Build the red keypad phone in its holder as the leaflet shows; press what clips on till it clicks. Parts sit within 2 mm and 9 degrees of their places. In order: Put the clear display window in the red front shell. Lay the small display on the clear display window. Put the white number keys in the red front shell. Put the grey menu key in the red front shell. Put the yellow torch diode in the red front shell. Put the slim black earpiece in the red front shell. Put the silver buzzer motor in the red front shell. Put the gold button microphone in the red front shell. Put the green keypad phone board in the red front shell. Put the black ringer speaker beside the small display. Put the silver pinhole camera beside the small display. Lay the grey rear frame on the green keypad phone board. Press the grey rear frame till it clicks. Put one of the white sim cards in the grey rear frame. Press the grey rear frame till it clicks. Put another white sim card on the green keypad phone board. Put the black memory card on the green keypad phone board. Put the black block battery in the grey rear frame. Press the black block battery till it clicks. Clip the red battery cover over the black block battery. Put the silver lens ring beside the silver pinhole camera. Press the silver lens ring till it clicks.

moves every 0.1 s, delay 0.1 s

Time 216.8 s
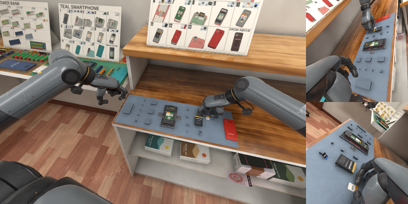C546 R563628350499600500407499537002t517532607i525558609m506544573r487540564e609568259 L458602348499600499414499448025t517482608i527425609m506456575r487460567e382575271

Rm500500497
R501500500m500500497r500501498
R501496500t501502500
R501491500
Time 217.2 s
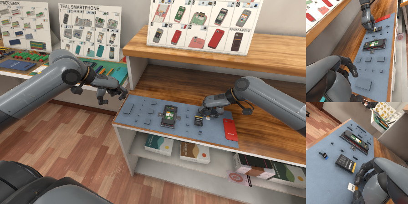C546 R563627350499600500407499537002t517532608i525557609m506544569r487541562e609568258 L458602348499600499414499448025t517482608i527425609m506456575r487460567e382575271

R500487500i500498499m500500501r500500501
R499487500t500502499
R499487500m500500502
R497488500r500500501
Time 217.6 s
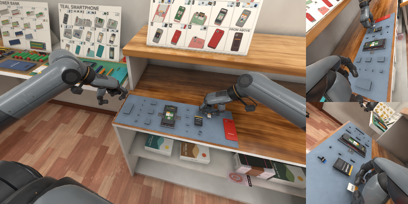C546 R563622350499600500407499537002t517532608i525557609m506544570r487541562e610566258 L458602348499600499414499448025t517482608i527425609m506456575r487460567e382575271

R488489501503500500500
R476490501507500499500t500501499
R464492500510501498500m500500501r500499501
R457495500512501498500e501498499
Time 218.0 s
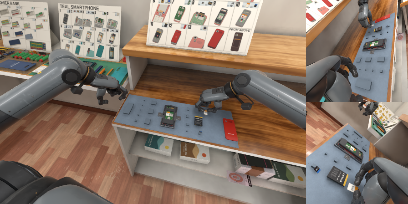C546 R554618351501600509407498538001t517532607i525556609m506544571r487541563e611565258 L458602348499600499414499448025t517482608i527425609m506456575r487460567e382575271

R453498500513500498500t500501500e498499503
R453499500514500498500
R461500500511500498500t500505501i500496501m500500503r500500503
R480500500506500500500t500505500
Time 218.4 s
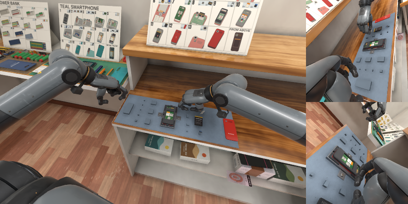C546 R535617351505596527407494537000t517534607i525555609m506544573r487540564e609565260 L458602348499600499414499448025t517482608i527425609m506456575r487460567e382575271

R496500500t500505500i500496500
Rt500504500
R502500500500500500500t500504500
Rt500504500i500499500
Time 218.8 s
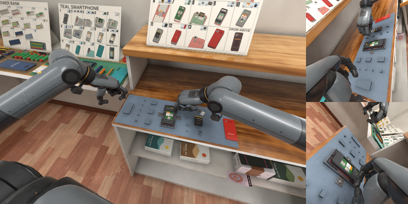C546 R534617351504596529407493537000t517539608i524551609m506544575r487540567e609566259 L458602348499600499414499448025t517482608i527425609m506456575r487460567e381575271

R500500500t500500499i500498499m500500499r500500499
R501499500500502500500t501501498i500496498m500500498r500500498
R503498499499510502500m500500497r500500497
R507497499499519503500m500500497r500500497
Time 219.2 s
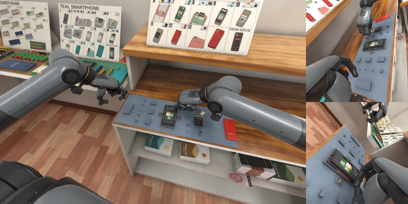C546 R535617351505596528410492543000t517539607i524550609m506544573r487540565e610566259 L458602348499600499414499448025t517482608i527425609m506456575r487460567e382575271

R510497499499526504500i500498499m500500497r500500497
R511497499498531505500m500500497r500501498
R511497499498533505500
R511497499498534505500r500501499
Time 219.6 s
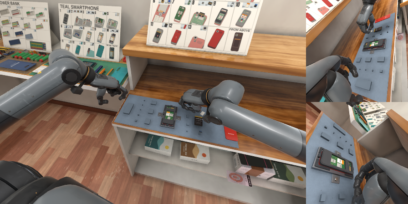C546 R539615351509597522437489577000t517539607i524550609m506544569r487541562e611572255 L458602348499600499414499448025t517482608i527425609m506456575r487460567e382575271

R512498499498534505500
R512498499498534505500
R512499499498534505500
R511499499498533505500t500502499
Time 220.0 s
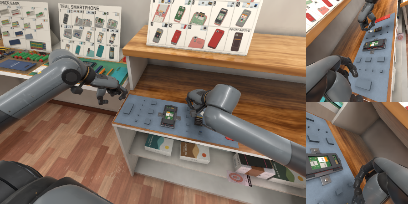C546 R545614350510599513484488598000t517539607i524550609m506544569r487541561e608580255 L458602348499600499414499448025t517482608i527425609m506456575r487460567e382575271

R512500499498533505500e488509509
R513500500498534505500i500499499e487507511
R513500500498534505500e485507513
R512501499497534505500e483508513
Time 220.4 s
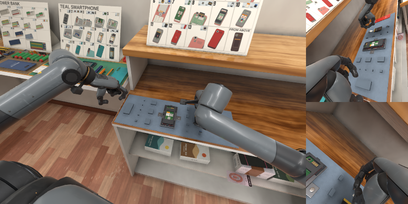C546 R550614350506600507534492594000t517539607i524550609m506544569r487541561e603584258 L458602348499600499414499448025t517482608i527425609m506456575r487460567e382575271

R512502499497533504500e482508513
R512502499497532504500e483507512
R510502499498527504500e485505510
R507503499498519503500
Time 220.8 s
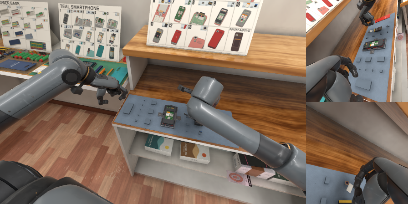C546 R555615349500600502572499569000t517539607i524550608m506544569r487541561e596587263 L458602348499600499414499448025t517482608i527425609m506456575r487460567e382575271

R503505499498510501500
R501505499
hold
R500501500
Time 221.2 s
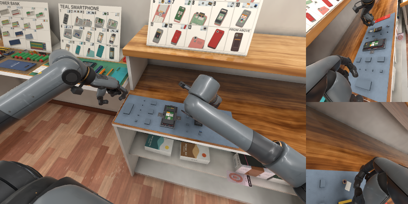C546 R556617349499600500578501562000t517539607i524550608m506544569r487541561e594588264 L458602348499600499414499448025t517482608i527425609m506456575r487460567e382575271

hold
R500500500
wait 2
Rt501502500i500500501
Rt514508502i501514508m500499509r500499502
Rt534521498i504550512m500511538r501498522
Rt543536488i507573499m500555555r499526553
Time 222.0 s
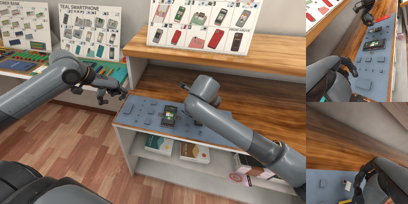C546 R556617349499600500578501562000t525542609i525558614m506543575r487541563e594588264 L458602348499600499414499448025t517482608i527425609m506456575r487460567e382575271

Rt533545475i507570483m500600529r494579549
Rt507546468m500597494r491598516
Rt496530477r493574487
Rt495513489i501507494m500511492
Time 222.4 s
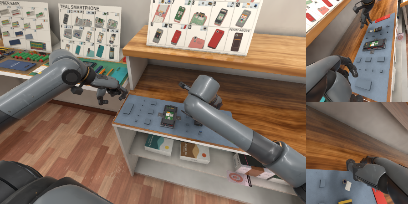C546 R556617349499600500578501562029t566594581i532636603m506642611r480623614e594588264 L458602348499600499414499448025t517482608i527425609m506456575r487460567e382575271

Rt498499501i499489510m500487509
Rt496484509i495457525m500446520r503473514
Rt487471512i492425525m500410495r507423508
Rt475459507i493427512m500416462r508407472
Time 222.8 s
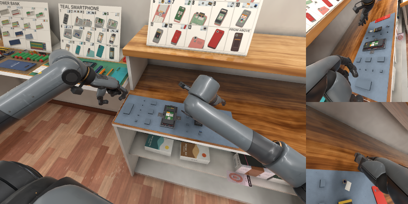C546 R556617349499600500578501562004t559592582i530613620m506613624r480623613e594588264 L458602348499600499414499448025t517482608i527425609m506456575r487460567e382575271

Rt469460498i495450499m500451454r505434453
Rt476471494i498479496m500486471r501476458
Ri500495499
Rt492494495i500503501m500499495r500500493
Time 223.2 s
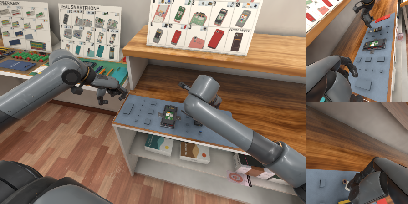C546 R556617349499600500578501562000t535549587i523542621m506544579r487540571e594588264 L458602348499600499414499448025t517482608i527425609m506456575r487460567e382575271

Rt492496495
Rt498498498i500501500
Rt499499498
Rt497500498i500498499
Ri500498500
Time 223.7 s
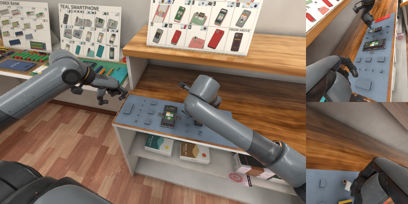C546 R556617349499600500578501562000t526544581i524550624m506544575r487540567e594588264 L458602348499600499414499448025t517482608i527425609m506456575r487460567e382575271

hold
Rt499500500i500499500
hold
hold
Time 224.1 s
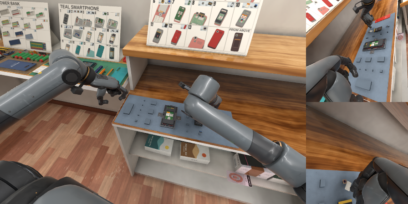C546 R556617349499600500578501562000t523544581i524548624m506544575r487540567e594588264 L458602348499600499414499448025t517482608i527425609m506456575r487460567e382575271

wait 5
R500505500
R500510500500499500500
R500512500
R501511500501498500500
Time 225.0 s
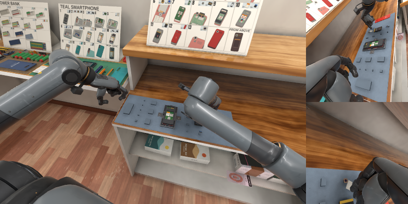C546 R556620349499600500578501563000t523544581i524548624m506544575r487540567e594589263 L458602348499600499414499448025t517482608i527425609m506456575r487460567e382575271

R500510500
R500507500
R500504500
R500501500
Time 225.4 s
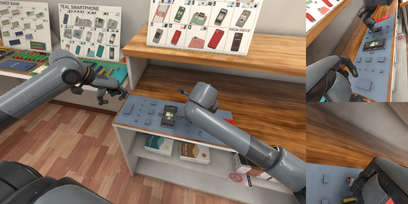C546 R556624349499600501577500564000t523544581i524548624m506544575r487540567e594590262 L458602348499600499414499448025t517482608i527425609m506456575r487460567e382575271

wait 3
R500500500
R500501500
hold
R500501500
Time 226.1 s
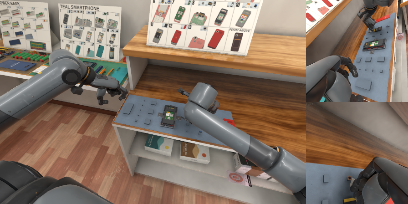C546 R556624349499600501577500564000t523544581i524548624m506544575r487540567e594590262 L458602348499600499414499448025t517482608i527425609m506456575r487460567e382575271

hold
R501501501
R503501502
R504501504
R505501505
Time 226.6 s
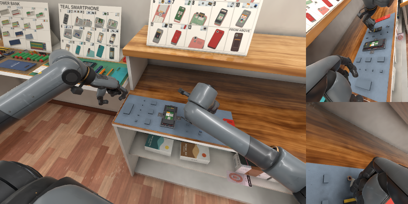C546 R557624350499600501577500564000t523544581i523546624m506544575r487540567e594590262 L458602348499600499414499448025t517482608i527425609m506456575r487460567e382575271

R504501505
R504500504
R504500504i500502501
R505501505
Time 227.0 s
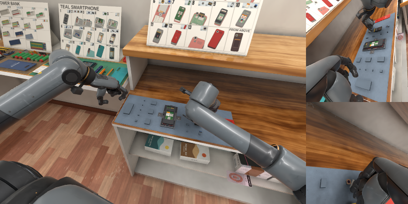C546 R558624352499600501577500564000t523544581i523547624m506544575r487540567e594589262 L458602348499600499414499448025t517482608i527425609m506456575r487460567e382575271

R504501504
hold
hold
hold
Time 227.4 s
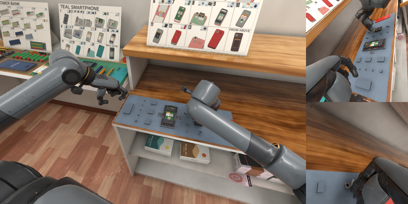C546 R560624353499600501577500564000t523544581i523546624m506544575r487540567e594589263 L458602348499600499414499448025t517482608i527425609m506456575r487460567e382575271

R500499500
R500497499i500502501
R500493499
R501490499500499500500i500499500
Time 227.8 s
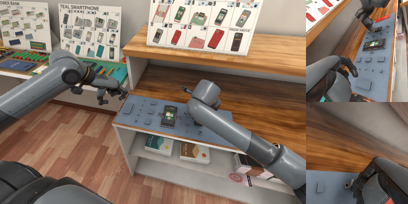C546 R560623353499600501577500564000t523544581i524548624m506544575r487540567e594589263 L458602348499600499414499448025t517482608i527425609m506456575r487460567e382575271

R501492500500493500500
R501496502500487500500
R502499503500483500500
R502499502500482500500
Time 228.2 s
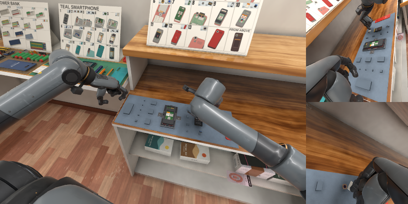C546 R560621353500600500565500576000t523544581i523547624m506544575r487540567e598587261 L458602348499600499414499448025t517482608i527425609m506456575r487460567e382575271

R501499502500483500500
R501498503500483500500
R502498503500483500500
R502499502500483501500
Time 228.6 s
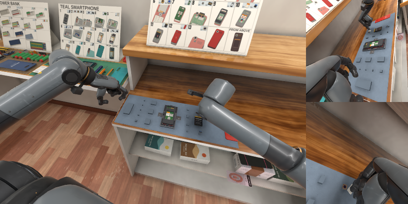C546 R561620354500600500543500590000t523544581i523547624m506544575r487540567e602586257 L458602348499600499414499448025t517482608i527425609m506456575r487460567e382575271

R501499502500482501500e511493493
R502499503500483500500
R501498503500483500500
R501498503500483500500
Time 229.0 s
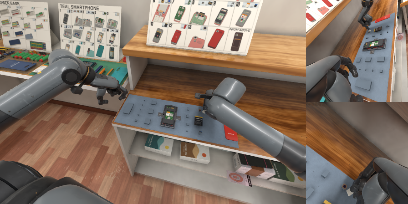C546 R561619356500600500518500598000t523544581i523547624m506544575r487540567e606583255 L458602348499600499414499448025t517482608i527425609m506456575r487460567e382575271

R502498503501483500500
R502498502500483501500
R502499502500483501500
R502499503500483500500
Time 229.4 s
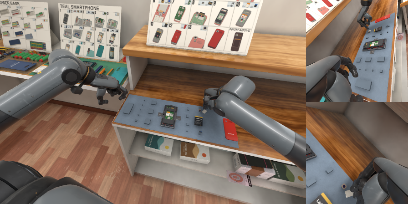C546 R562619357500600500492500600000t523544581i523547624m506544575r487540567e609580253 L458602348499600499414499448025t517482608i527425609m506456575r487460567e382575271

R501499503500483500500
R501498503500482500500
R502498503500483501500
R502498502500483501500
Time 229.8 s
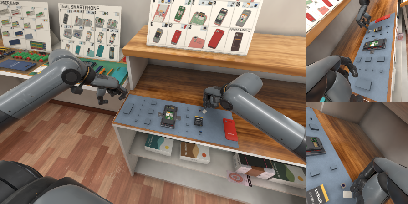C546 R562618358500600500467500594000t523544581i523547624m506544575r487540567e610577254 L458602348499600499414499448025t517482608i527425609m506456575r487460567e382575271

R501499502500483500500
R501499503500483500500
R501499503500482500500e498491508
R502499502500484500500
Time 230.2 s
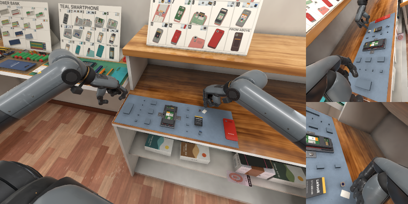C546 R563618359499600500443500582000t523544581i523547624m506544575r487540567e609574256 L458602348499600499414499448025t517482608i527425609m506456575r487460567e382575271

R501498501500490500500
hold
hold
R501500500
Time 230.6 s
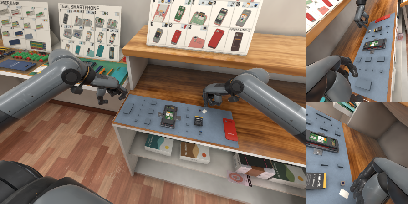C546 R563617360500600500436500577000t523544581i523547624m506544575r487540567e609573257 L458602348499600499414499448025t517482608i527425609m506456575r487460567e382575271

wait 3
Rt500501502i500503501
Rt499498517i501512503
Rt497481538i503534505
Rt494458540i505550500
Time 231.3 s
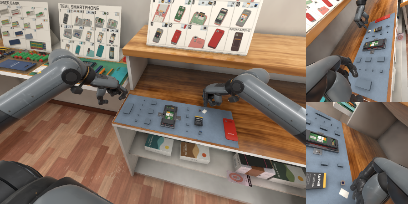C546 R563617360499600500436500577000t522541599i525559627m506544575r487540567e609573257 L458602348499600499414499448025t517482608i527425609m506456575r487460567e382575271

Rt495448524
Rt497460505
Rt499481498i501512497
Rt500493498
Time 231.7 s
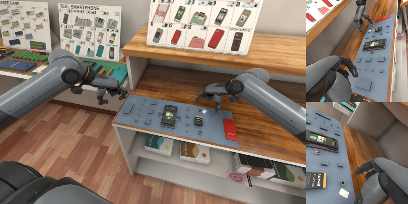C546 R563617359499600500436500577065t517490623i529601625m506544575r487540567e609573257 L458602348499600499414499448025t517482608i527425609m506456575r487460567e382575271

hold
Rt500498500
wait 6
Rt500510502i500497501
Rt500515501i499491501
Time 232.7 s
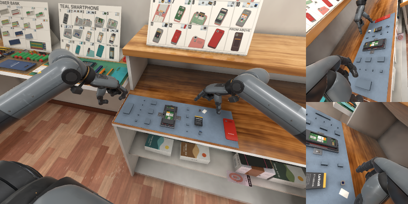C546 R563617360500600500436500577070t517487622i529605624m506544575r487540567e609573257 L458602348499600499414499448025t517482608i527425609m506456575r487460567e382575271

Rt500516497i499488501
Rt500512493i499487498
Rt500509491i499488493
Rt500505493i499488487
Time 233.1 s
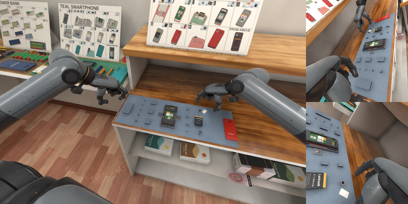C546 R563617360499600500436500577043t517507619i528590624m506544575r487540567e609573257 L458602348499600499414499448025t517482608i527425609m506456575r487460567e382575271

Rt500504493i500496493
Ri500497494
Rt500504499i500498501m500500499r500500499
Rt500501499i500500499r500500499
Ri500500498r500499500
Rt500499499r500500501
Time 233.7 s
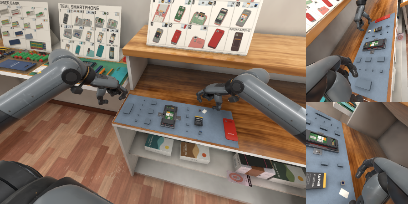C546 R563617360500600500436500577032t517513610i527580612m506544574r487540567e609573257 L458602348499600499414499448025t517482608i527425609m506456575r487460567e382575271

Rm500500501
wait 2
R500504500500502500500t500504497i500496497
R501509499500503500500t500509497i499490497
R501513499500504500500t500512498i499488498
R501514499500504500500t500511500i499489500
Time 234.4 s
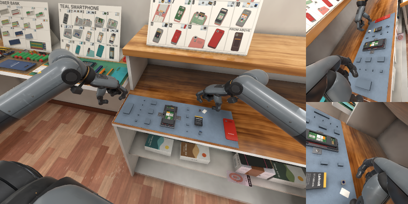C546 R563620359499600500439500579024t517518608i526574609m506544575r487540567e609575256 L458602348499600499414499448025t517482608i527425609m506456575r487460567e382575271

R500511499t500503499i500497499m500500499r500500499
R500507500t500496500i500499500
Rt500498500i500499500
R500501500t500501500
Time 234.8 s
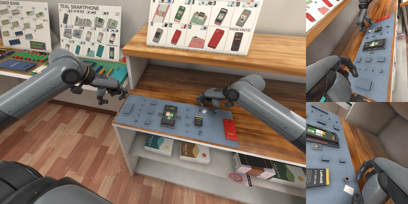C546 R564624359499600500441500581016t517522608i526568609m506544574r487540567e608576256 L458602348499600499414499448025t517482608i527425609m506456575r487460567e382575271

Rt500504500i500498500m500500501
Rt500502499i500498499
Rt501509497i500491496m500500498r500500498
Rt500501500i500500501m500500499r500500501
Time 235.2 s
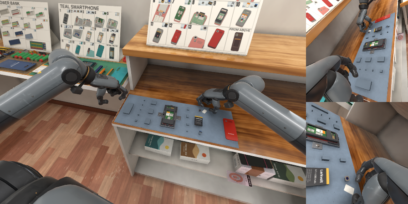C546 R564624359500600500441500581012t517525607i526565608m506544575r487540566e608576256 L458602348499600499414499448025t517482608i527425609m506456575r487460567e382575271

Rt500502500i500499500r500500501
Rt499498501i500505502m500500501
R500501500m500500501
R500504499
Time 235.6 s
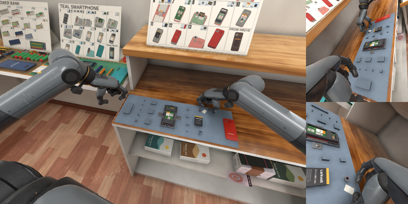C546 R563624359500600500441500581009t517528607i526564608m506544574r487540567e608576256 L458602348499600499414499448025t517482608i527425609m506456575r487460567e382575271

R500507499
R500507500
R500505500
hold
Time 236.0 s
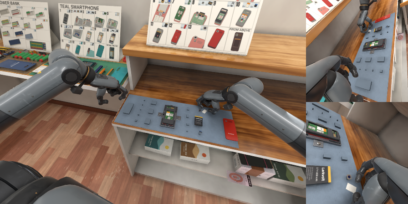C546 R564627359500600500441500581010t517528607i526565609m506544575r487540567e608578256 L458602348499600499414499448025t517482608i527425609m506456575r487460567e382575271

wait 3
R500500500
R500501500
hold
R500501500
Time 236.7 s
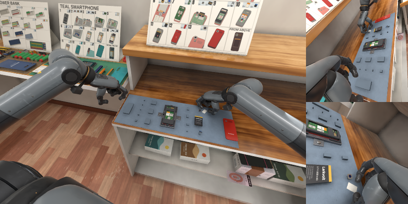C546 R563627359500600500441500581010t517528607i526565609m506544575r487540567e608578256 L458602348499600499414499448025t517482608i527425609m506456575r487460567e382575271

hold
Rt500504500i499495500
hold
hold
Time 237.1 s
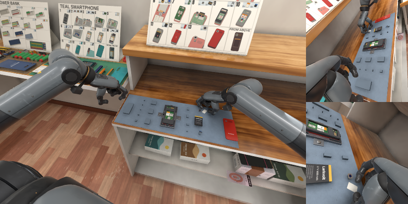C546 R563628359499600500441500581006t517530607i525562609m506544575r487540567e608578256 L458602348499600499414499448025t517482608i527425609m506456575r487460567e382575271

Ri499495500
Ri499495500
Rt500501500
Rt500503500i499495500
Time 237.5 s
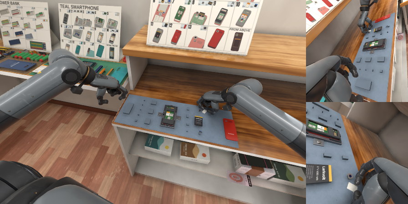C546 R563627359499600500441500581002t517532607i525557609m506544575r487540567e608578256 L458602348499600499414499448025t517482608i527425609m506456575r487460567e382575271

R500501500t501500500i500499499
Rt501502500i500497499m500500498r500500498
Rt500502499i500498499m500500497r500500497
hold
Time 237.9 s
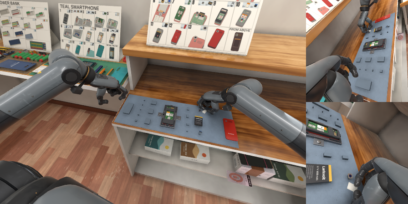C546 R563628359499600500441500581000t518533607i525554608m506544573r487540565e608578256 L458602348499600499414499448025t517482608i527425609m506456575r487460567e382575271

Rm500500497r500500497
Rt500502500i500499500m500500497
Rr500501498
hold
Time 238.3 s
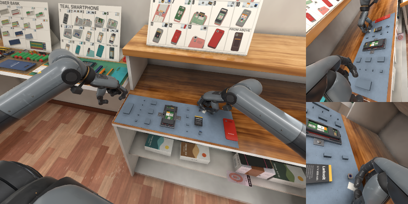C546 R563628359499600500441500581000t517534607i524552608m506544569r487541562e608578256 L458602348499600499414499448025t517482608i527425609m506456575r487460567e382575271

Rt500502500i500499500
hold
R500499500
R500498500i500499500
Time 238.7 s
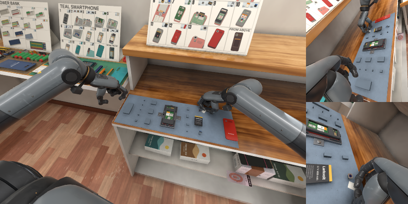C546 R563628359500600500441500581000t517536607i524551608m506544569r487541562e608578256 L458602348499600499414499448025t517482608i527425609m506456575r487460567e382575271

R500496500t500501500
R500495500t500501500i500499500
R500495500i500499500
Rt500502499
